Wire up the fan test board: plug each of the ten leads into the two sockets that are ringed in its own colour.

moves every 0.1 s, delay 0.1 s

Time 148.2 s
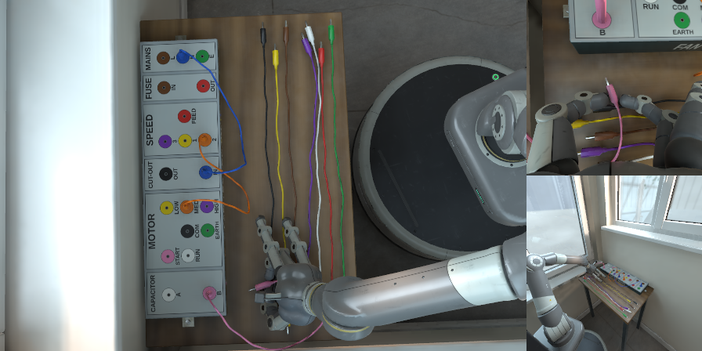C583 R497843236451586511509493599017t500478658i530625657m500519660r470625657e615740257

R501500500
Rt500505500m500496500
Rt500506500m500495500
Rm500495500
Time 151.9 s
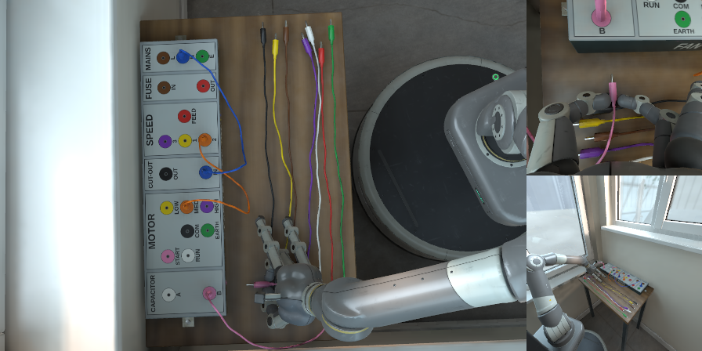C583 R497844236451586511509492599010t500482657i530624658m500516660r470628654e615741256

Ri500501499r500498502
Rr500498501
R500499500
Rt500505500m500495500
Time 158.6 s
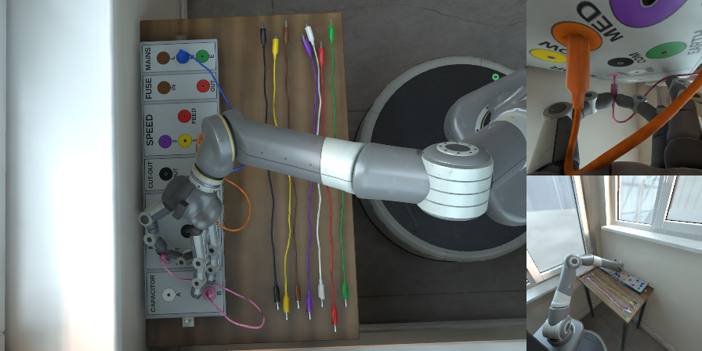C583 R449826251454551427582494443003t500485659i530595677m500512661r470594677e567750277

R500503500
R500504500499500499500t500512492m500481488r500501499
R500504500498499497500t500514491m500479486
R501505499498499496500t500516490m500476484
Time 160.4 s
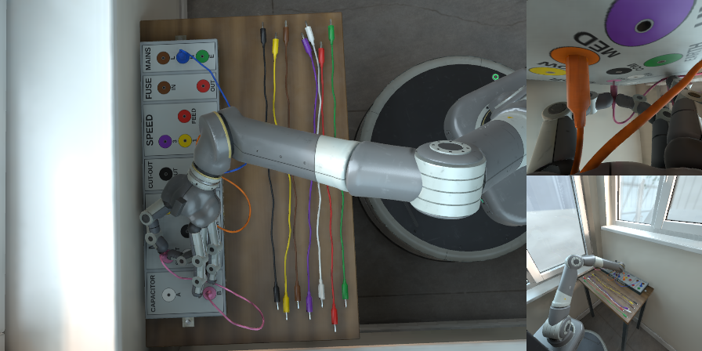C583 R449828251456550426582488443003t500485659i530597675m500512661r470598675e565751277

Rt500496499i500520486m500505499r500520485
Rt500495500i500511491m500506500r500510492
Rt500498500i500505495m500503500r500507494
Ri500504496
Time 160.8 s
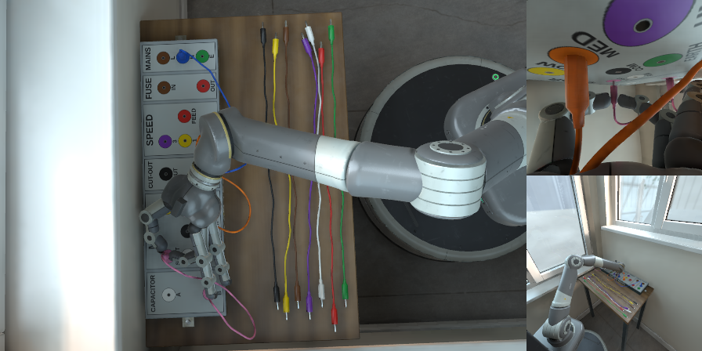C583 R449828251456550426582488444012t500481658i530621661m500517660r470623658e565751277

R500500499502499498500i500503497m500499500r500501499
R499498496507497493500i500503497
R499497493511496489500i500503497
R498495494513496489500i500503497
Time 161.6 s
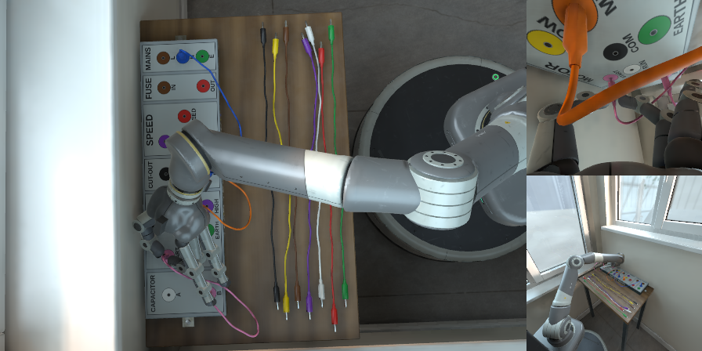C583 R449827249471571436583485446012t500481658i530618662m500517660r470623658e563755274

hold
Rt500505500m500495500
R501500500
R501501500t500505500m500495500
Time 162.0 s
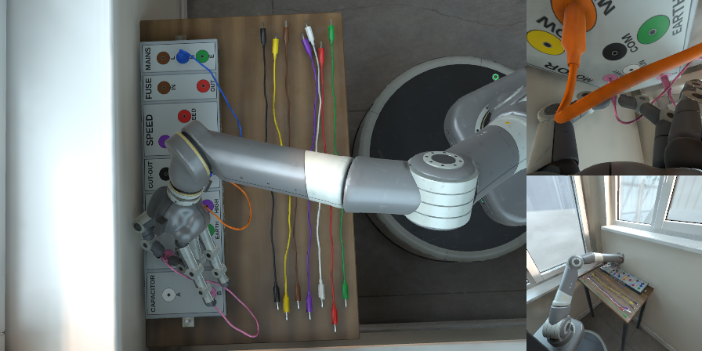C583 R449827249471571436582485446011t500482658i530619662m500516660r470623658e563755274

R500502500t500500499m500499499
R500504499t500508495i500504497m500487492r500499501
R500505499t500515489i500501500m500475482r500496503
R500507499t500521485i500496503m500467475r500492507
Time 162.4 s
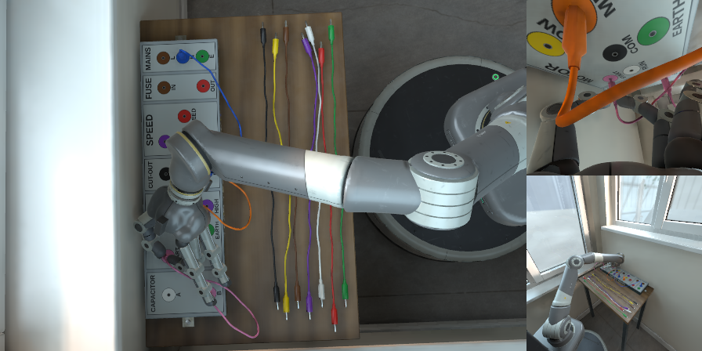C583 R449827249471571436583485446006t500483658i530619662m500513660r470623658e563755274

R500509499t500522485i500492507m500468476r500491507
R500510498i500492506r500492506
R500513498i500494504r500492506
R500514497i500495503r500492506
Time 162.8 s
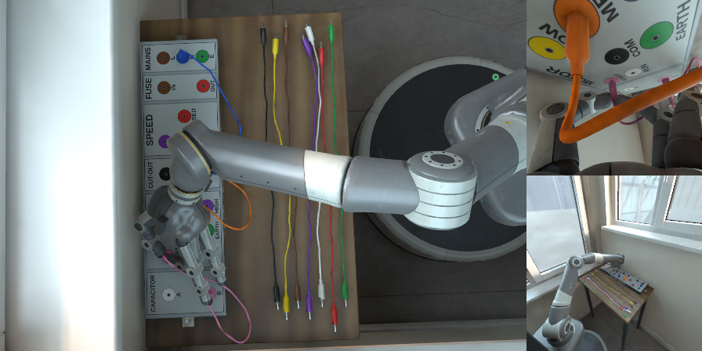C583 R448828249470571436582485445005t500484658i530613667m500513659r470616664e562755274

R500516497i500494504r500492505
R501513497500499499500i500494504r500492505
hold
Rr500493504
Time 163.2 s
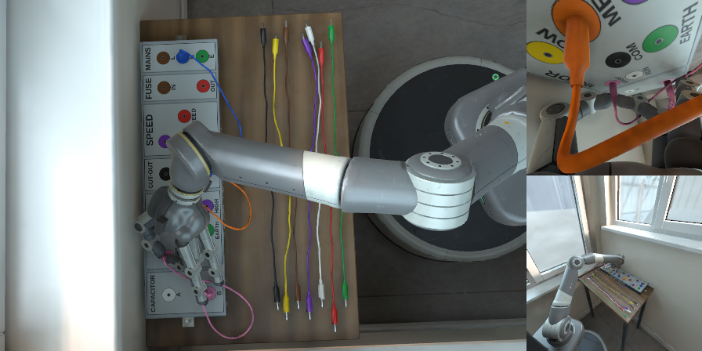C583 R448830249471571436582485445005t500484658i530607671m500513659r470609669e562756274

Ri500499500r500492504
hold
Ri500499500r500493504
Ri500496502r500493504
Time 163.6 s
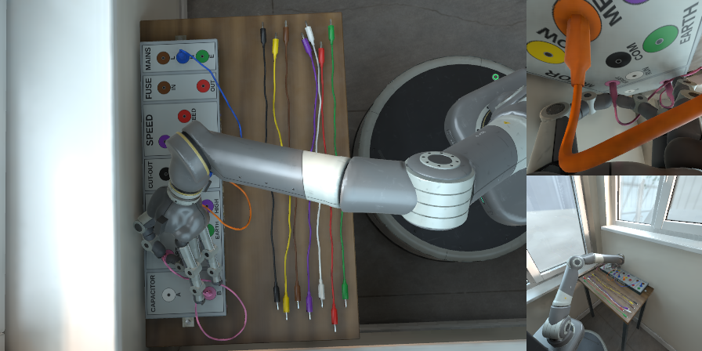C583 R448830249471571436583485446005t500484658i530604672m500513659r470603672e562756274

hold
Ri500495502r500495502
hold
Ri500496502
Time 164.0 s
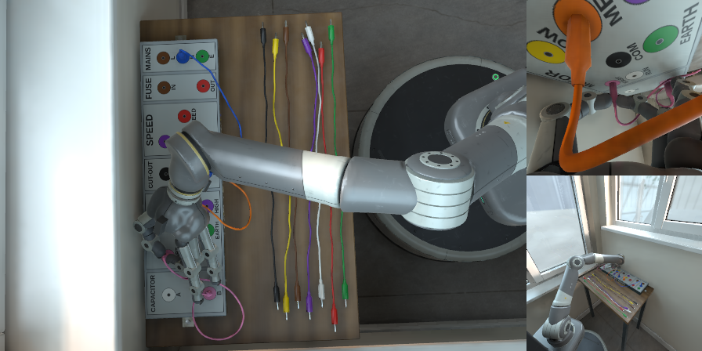C583 R448830249471571436583485446005t500484658i530599674m500513659r470600674e562756274

Ri500496502r500495502
hold
hold
hold
hold
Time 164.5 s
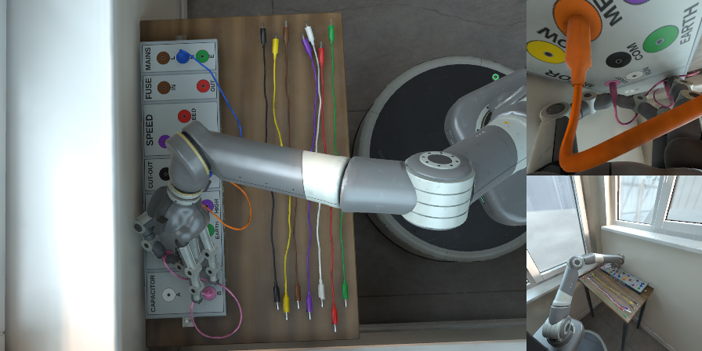C583 R448830249471571436583485446005t500484658i530597676m500513659r470598675e562756274

R502506497
R502501497m500468477
R502500497t500516490i500506497m500475484r500505498
Rt500505496i500517490m500491495r500518489
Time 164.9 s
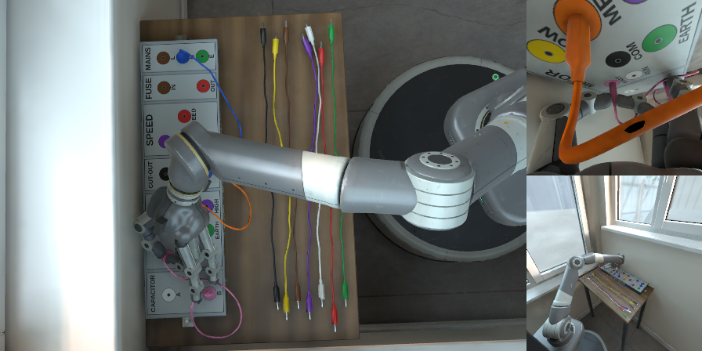C583 R448829249471571436583485446005t500484658i530596676m500512659r470597675e562756274

Rt500497499i500523485m500504500r500521487
Rt500496500i500520486m500506501r500518488
Rt500497500i500514490m500507501r500513490
Rt500498500i500508494m500505501r500509493
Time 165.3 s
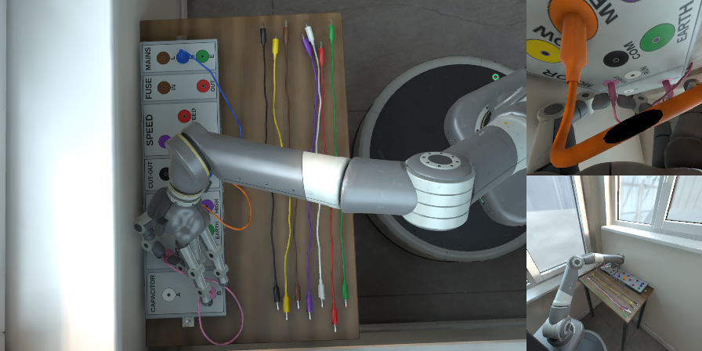C583 R449829248472571436583484446013t500480658i530621660m500516660r470619661e562756274

Ri500504497m500501500
R501498501t500497500m500501500r500502498
R504491508
R507482515
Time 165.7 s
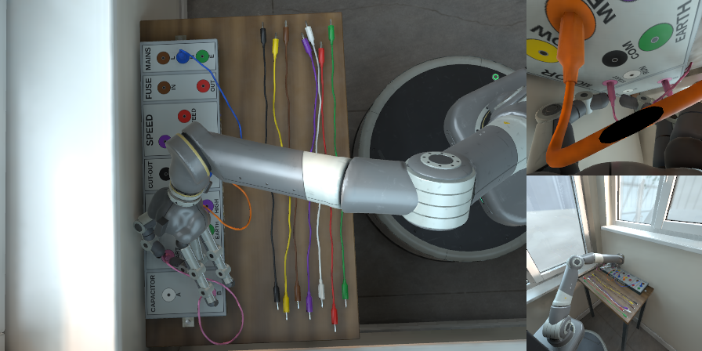C583 R449829249472571436583484446016t500478658i530625657m500518660r470624657e562756274

R507476520t500500501
R505474523501500500500t500501500
R504470528503499501500
R507465533507497502500
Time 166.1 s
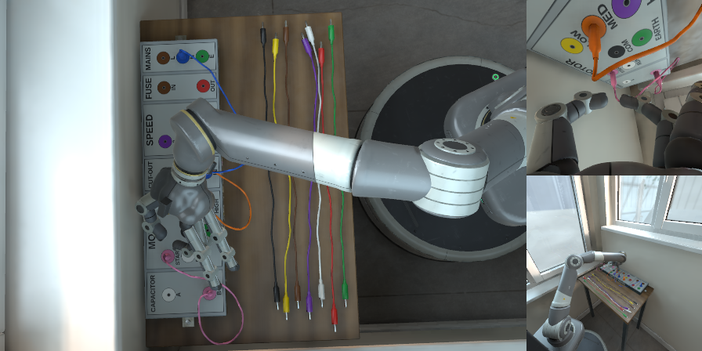C583 R452818258471572436583485446017t500478658i530625657m500519660r470624657e565750278

R514469540513494504500
R520479546517492506500
R524490552521491506500
R525497555524489506500
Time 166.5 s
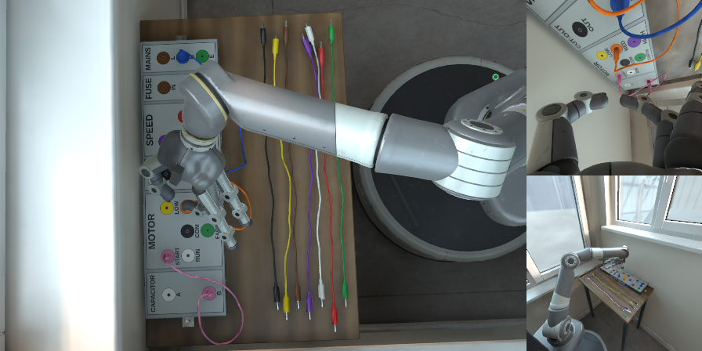C583 R460807280470583452589506454017t500478658i530625657m500519660r470624657e575741285

R526500555527486505500
R527500556529485503500
R526500555529485501500
R525500554529485500500
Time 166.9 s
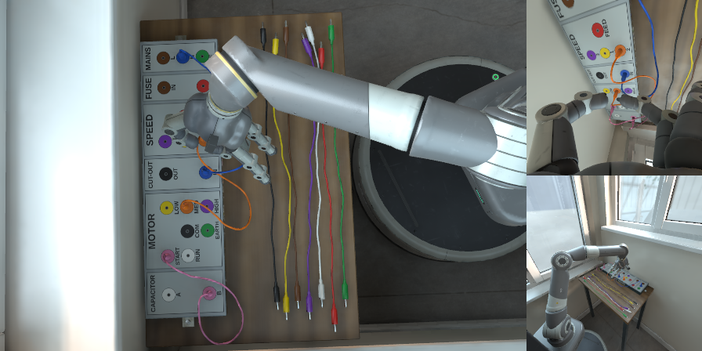C583 R471807306471594483595525482017t500478658i530625657m500519660r470624657e585735287

R525501554529484498500
R525501554529483495500e514496495
R525501554529484493500
R525502554528485492500
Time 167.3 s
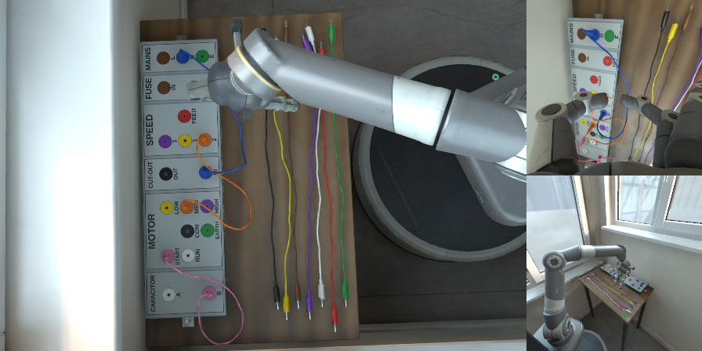C583 R481807327475596512596523513017t500478658i530625657m500519660r470624657e591732287

R525503556526486491500
R525507555524487490500
R522521547521489490500
R518537538518491491500
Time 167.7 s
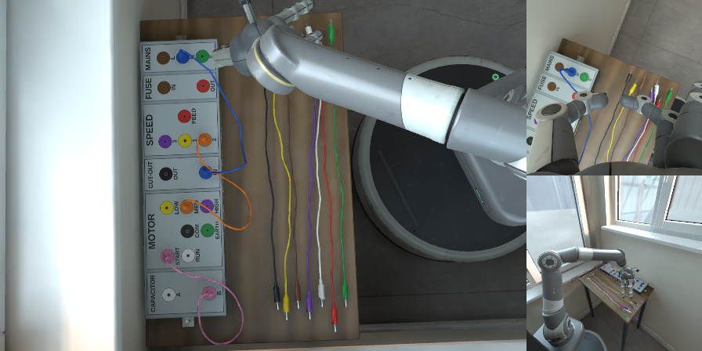C583 R492809352481589542593502538017t500478658i530625657m500519660r470624657e595731286

R511547527514494493500
R507548516509496496500
R504538507504498498500
R502524502
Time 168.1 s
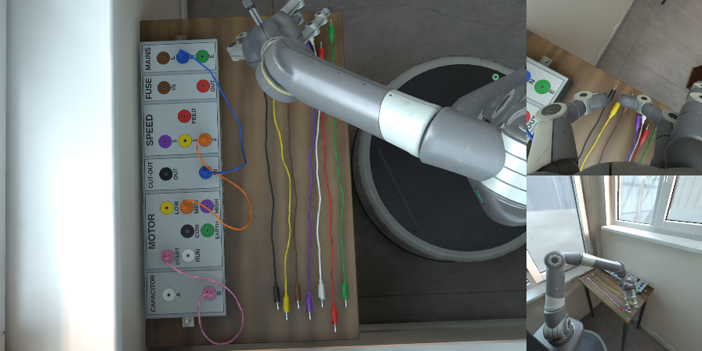C583 R497828363485582555588486545017t500478658i530625657m500519660r470624657e589736280

R501511500
R500504500
hold
hold
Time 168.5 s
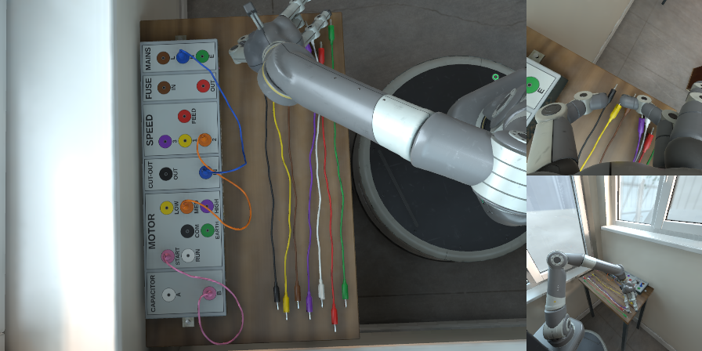C583 R497833363485582555588486545017t500478658i530625657m500519660r470624657e586737278

R500507499500501500500
R500515500
R500520500
R501520500
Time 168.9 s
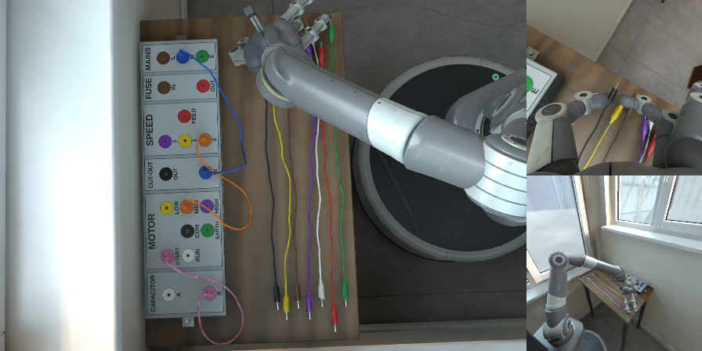C583 R497838363486582555589486544017t500478658i530625657m500519660r470624657e583740277

R500517500
R500513500
hold
R501502500
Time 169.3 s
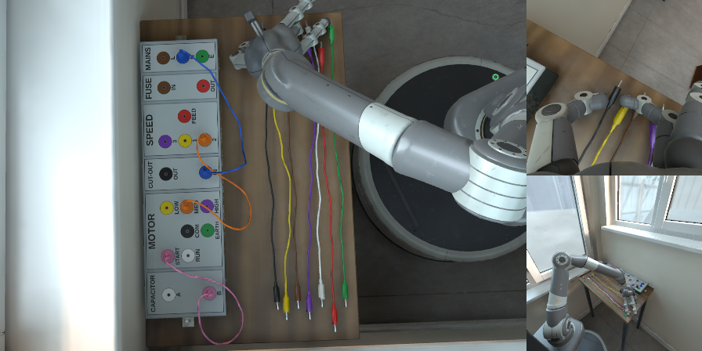C583 R497844363485582555589486544017t500479657i530625657m500519660r470624657e580741276

Rt500500501
Rt500503501m500496500
Rt500504501m500495500
Rt500504501m500495500
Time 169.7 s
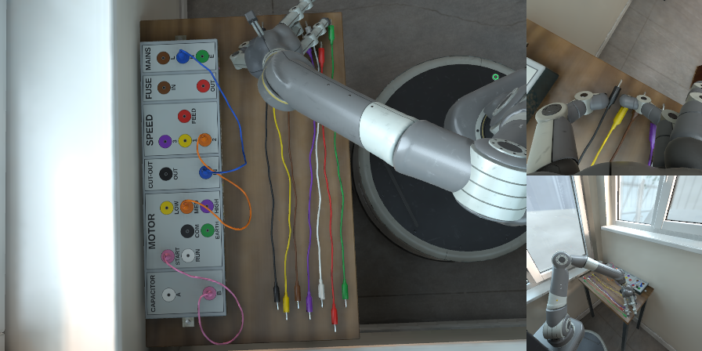C583 R497844363485582555589486544012t500481657i530625657m500516660r470624657e580741276

Rt500504501m500495500
Rt500500499m500497499
Rt500501499i500498502m500495497r500497503
R500501500t500502499i500497503m500493497r500496504
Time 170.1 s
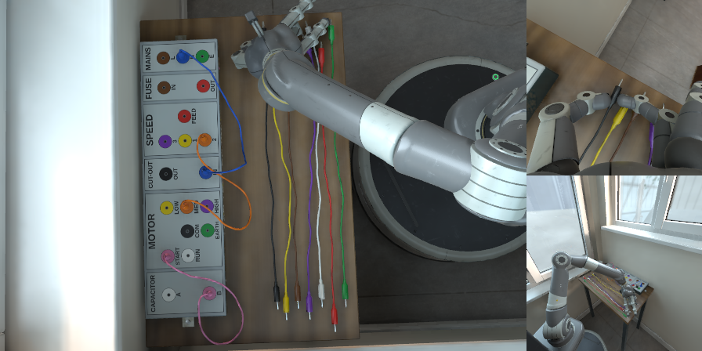C583 R497844363485582555589486544009t500482657i530625657m500515661r470624657e580741276

R500495499i500496503m500494497r500495504
R500488500i500497503m500496499r500494505e506495504
R500482500t500503499i500497502m500497499r500494505e508493505
R500479501500501500500t500504498i500493505m500496499r500493505e509493505
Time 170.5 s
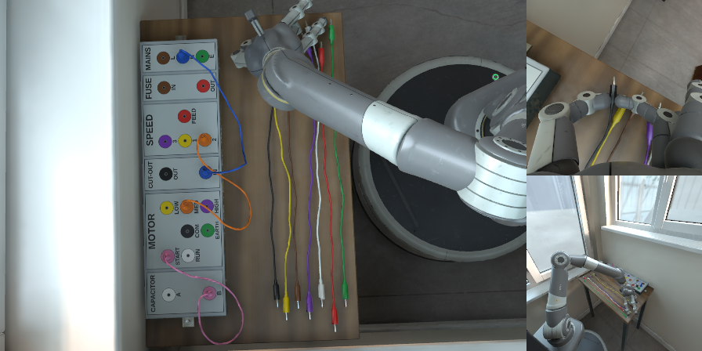C583 R497839363485582555589486544005t500483658i530620661m500511659r470618663e583739277

R500480500t500505498i500492506m500495498r500492506
R499484500i500492506m500494497r500492505
R500489500t500506497i500492505m500492496r500492505
R500495500i500492505r500492505
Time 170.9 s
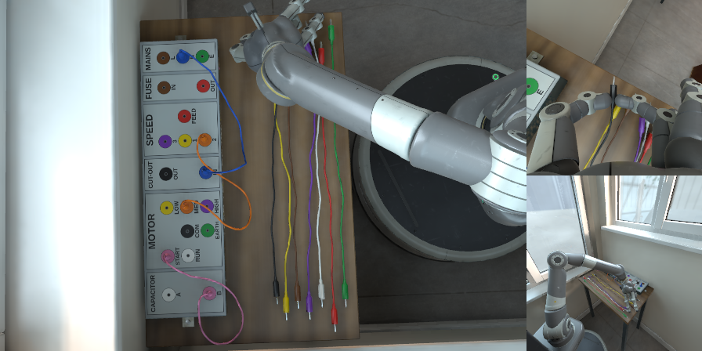C583 R497832363486582555589486543004t500484658i530612667m500511660r470610668e585738278

R500498500i500492505r500492505
Ri500492505r500492505
Ri500492505r500494503
hold
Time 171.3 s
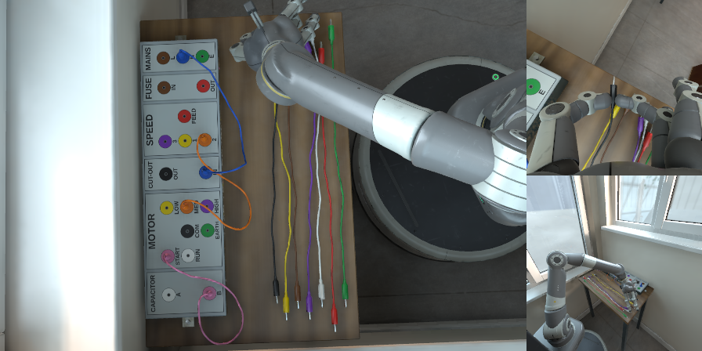C583 R497832363486582555589486543004t500484658i530602673m500511660r470600674e586737279

R499498500t500507496i500497501m500490495
R498492499496502504500t500509495m500487493r500498501
R498485498491505509500r500497501
R498480498487508513500i500497501
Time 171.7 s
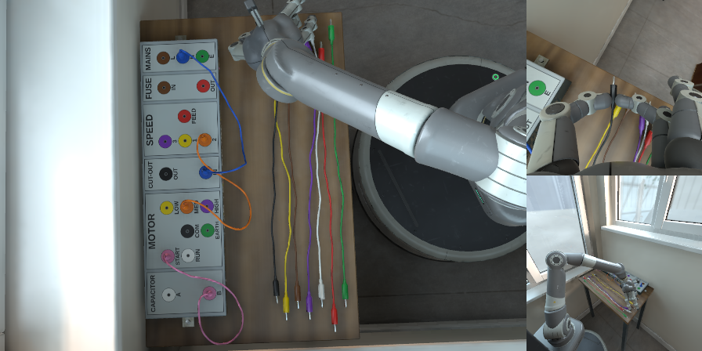C583 R497828362482584551591495540004t500484658i530598675m500512660r470597676e589734282

R496479498485510515500t500509495m500486493
R496479499482512516500t500510494m500485491
R496479499479513516500t500511493m500483490
R497479499477514515500t500513493i500501500m500482489r500501499
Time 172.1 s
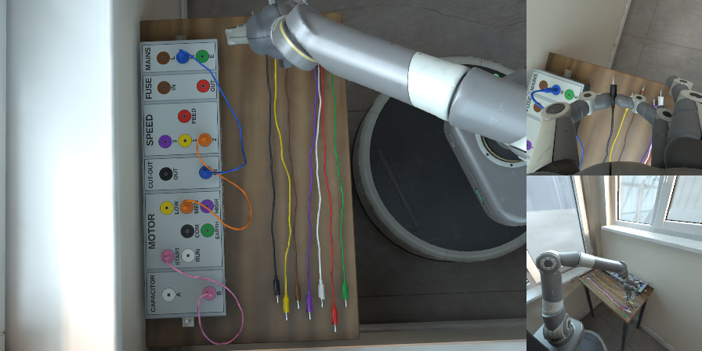C583 R495819361469590531594526521004t500484658i530595676m500511661r470595676e599728295

R497480499477514514500t500513492i500502499m500481488r500503499
R497482499477513512500i500504498m500480488r500504498
R497483499476513511500t500513492i500504498m500479487r500505498
R497484499476512509500t500514491i500504498m500478486r500504498
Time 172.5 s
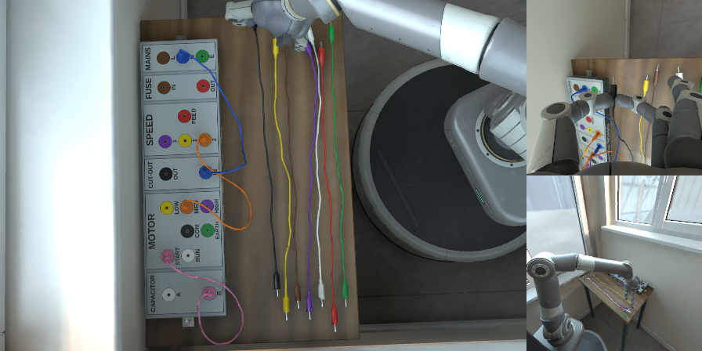C583 R493812360457590510590543492004t500484658i530598675m500512661r470598675e605725305

R497483499476512508500
R496483498475512506500t500515490i500502499m500477485
R496484498474511505500
R493487496473511504500t500516490m500476484
